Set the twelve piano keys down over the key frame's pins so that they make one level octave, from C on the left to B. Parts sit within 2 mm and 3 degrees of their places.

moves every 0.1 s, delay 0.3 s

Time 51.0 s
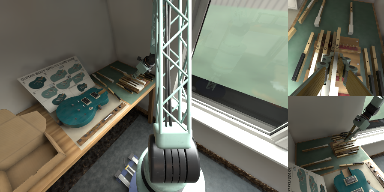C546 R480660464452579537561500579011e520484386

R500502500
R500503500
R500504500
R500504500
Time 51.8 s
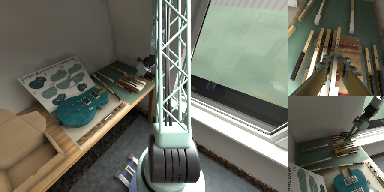C546 R480662464452580537560499580011e520486388

R500505500
R500505500
R500504500
hold
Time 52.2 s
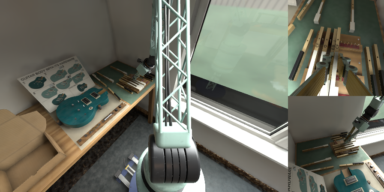C546 R480664465452580537560499580011e520487389

hold
R500500500500500500510
hold
hold
hold
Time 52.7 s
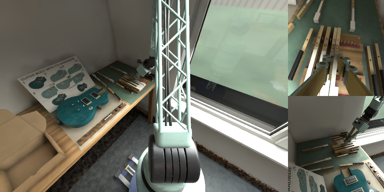C546 R480666464452579537560499580011e520488391

hold
R500501500500500500492
hold
hold
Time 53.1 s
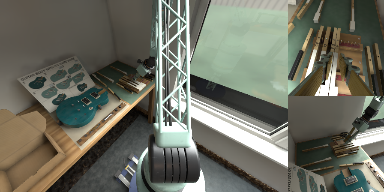C546 R480665465452579537560499580021e520488391

hold
hold
hold
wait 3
R500493500
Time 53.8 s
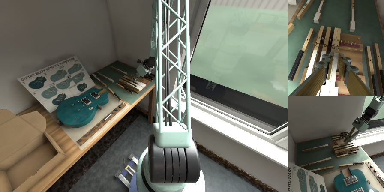C546 R480665464452579537560499580014e520488391

R497485501500500500508
R484479505
R468481510
R456488513
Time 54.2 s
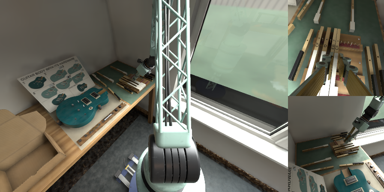C546 R479664464452579537560499580013e520487390

R451494515
R449499516500501500500
R449499515
R449499515
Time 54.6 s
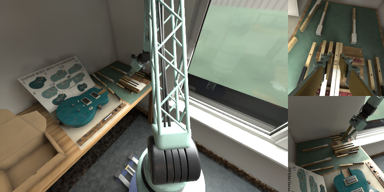C546 R468657468452580537560500580022e512484386

R449500515
R449500515
R449499516
R450499516501501500500
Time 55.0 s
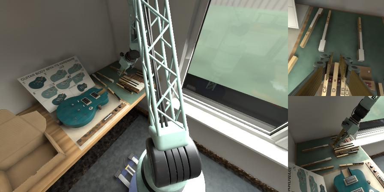C546 R446657475453580536561500579022e497487387

R450500516
R450504516
R453508516
R462515512
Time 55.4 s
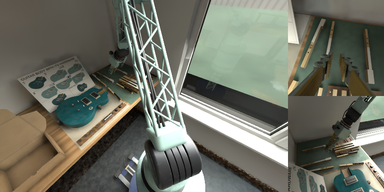C546 R421657483454581536561500579022e484491388

R474519508
R487518505
R495512503
R500506501
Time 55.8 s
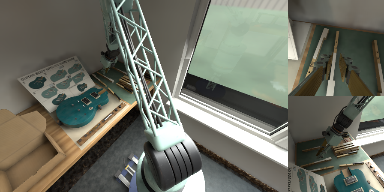C546 R403662488454581536561500579022e471499390

R501501501500500501500
hold
hold
R500506500
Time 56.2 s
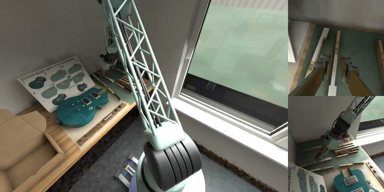C546 R400667489453580537561499579022e468504393

R500510500
R500513501
R500512500
R500511500
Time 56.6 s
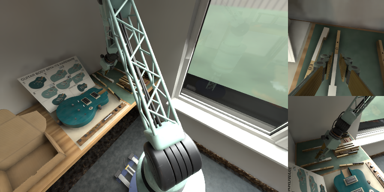C546 R401668489453580537561500579022e468504394

R500508500
R500504500
hold
hold
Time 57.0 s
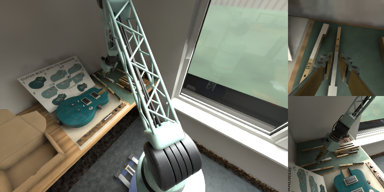C546 R401673489453580537561500579022e467508396

R500499500500500500478
hold
R500500500
hold
hold
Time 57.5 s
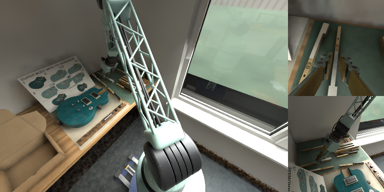C546 R401674489453580537561500579022e467509397

hold
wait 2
R500492500
R501482500
R507468498
